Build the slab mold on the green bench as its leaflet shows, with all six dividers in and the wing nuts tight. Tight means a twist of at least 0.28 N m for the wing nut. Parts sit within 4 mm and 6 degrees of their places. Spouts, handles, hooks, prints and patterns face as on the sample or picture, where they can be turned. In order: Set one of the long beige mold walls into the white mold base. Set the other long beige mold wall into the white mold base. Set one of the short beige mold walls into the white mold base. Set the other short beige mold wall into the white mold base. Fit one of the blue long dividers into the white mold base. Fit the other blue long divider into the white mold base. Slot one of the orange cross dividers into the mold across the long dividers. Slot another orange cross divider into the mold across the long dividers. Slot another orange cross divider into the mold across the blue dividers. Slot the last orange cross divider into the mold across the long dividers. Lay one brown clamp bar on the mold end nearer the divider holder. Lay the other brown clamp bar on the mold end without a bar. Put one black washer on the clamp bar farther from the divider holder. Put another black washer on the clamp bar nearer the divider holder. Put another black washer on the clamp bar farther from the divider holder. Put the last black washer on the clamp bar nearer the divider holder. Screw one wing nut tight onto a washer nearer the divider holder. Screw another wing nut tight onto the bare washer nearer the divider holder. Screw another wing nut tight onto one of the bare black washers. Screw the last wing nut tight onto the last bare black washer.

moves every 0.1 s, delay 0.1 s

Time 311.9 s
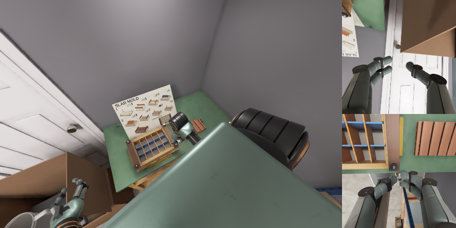C553 R512670322505600502585494553005t500488645i512510646m488510647e563628264 L399635257443542570423502436028t500523645i512478646m488478646e482611154

hold
hold
hold
hold
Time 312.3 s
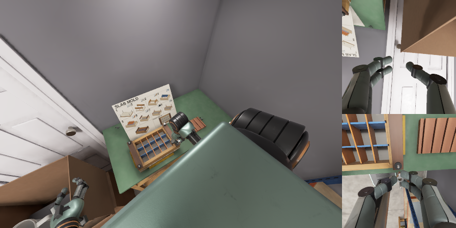C553 R513670322505600502585494553005t500488645i512510646m488510647e563627264 L399635257443542570423502436028t500523645i512478646m488478646e482611154

hold
Rm500489495
hold
hold
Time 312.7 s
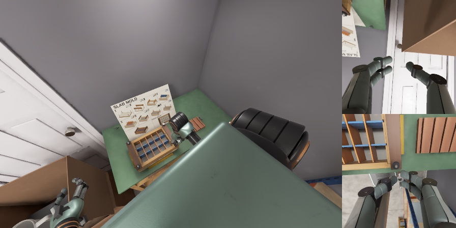C553 R512670322505600502585494553005t500488645i512510646m488510647e562628264 L399635257443542570423502436028t500523645i512478646m488478646e481611153

hold
hold
R501506499
R499510499
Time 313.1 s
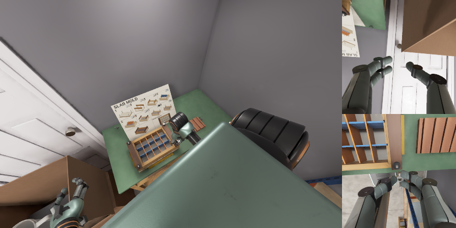C553 R512670322505600502585495553005t500488645i512510646m488510646e561628263 L399635257443542570423502436028t500523645i512478646m488478646e480611153

R499509498
hold
hold
hold
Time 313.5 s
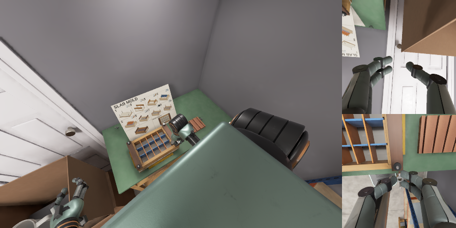C553 R512673321505600502585494553005t500488645i512510646m488510646e561628262 L399635257443542570423502436028t500523645i512478646m488478646e481611153

hold
R497504504500500501500
R494510507500500503500
R494512506
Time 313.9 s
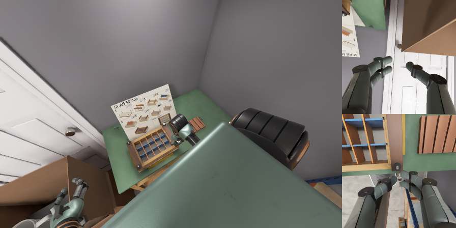C553 R511674322505600502585495553005t500488645i512510646m488510646e561628263 L399635257443542570423502436028t500523645i512478646m488478646e481611153

R497512504
R499507501500500501500
hold
R500500499
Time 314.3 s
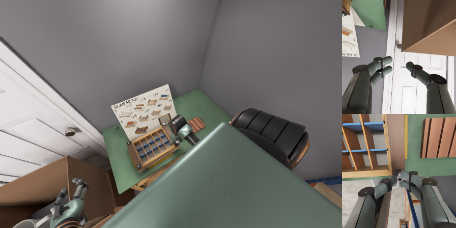C553 R510678324502600502585497553005t500488645i512510646m488510646e561628264 L399635257443542570423502436028t500523645i512478646m488478646e481611153

hold
hold
R500501500
R500503500
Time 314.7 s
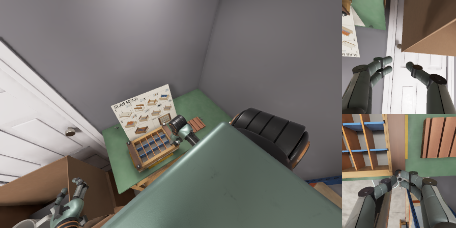C553 R509679324502600502585497553005t500488645i512510646m488510646e561628264 L399635257443542570423502436028t500523645i512478646m488478646e481611153

R500504500
R500504499
R500504499
R500504499
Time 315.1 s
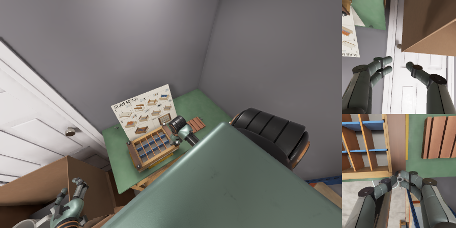C553 R509681324502600502585497553005t500488645i512509646m488510646e561628264 L399635257443542570423502436028t500523645i512478646m488478646e481611153

hold
R500499500
hold
hold
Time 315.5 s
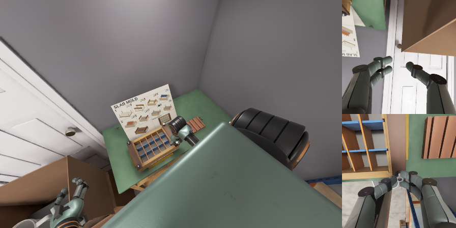C553 R509681324502600502585497553005t500488645i512509646m488510646e561628264 L399635257443542570423502436028t500523645i512478646m488478646e481611153

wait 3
Rt500508497i500495498m500494498
R501499500t500501500i500499500m500499500
R502498501t500499500i500501500m500501500
R503498501499500501500t500498500i500503500m500502500
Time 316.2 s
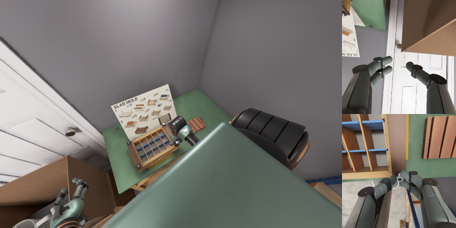C553 R509681324502600502585497552007t500486646i512510647m488510647e561628264 L399635257443542570423502436028t500523645i512478646m488478646e481611153

R503498502t500497500i500504500m500504500
R504498504499499501500t500495499i500508500m500508500
R501498512499494501500t500488499i500513500m500513500
R500499520499489501500t500488499
